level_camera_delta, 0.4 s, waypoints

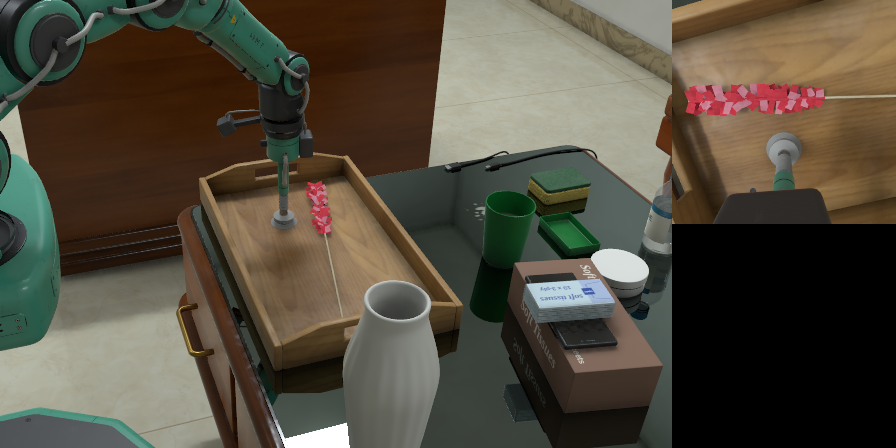R -64 765 1154, 1 100 0, 18 0 -98, 40. Camera 775, 2 55 83, 100 -3 0

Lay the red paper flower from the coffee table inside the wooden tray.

R501418463500500500500
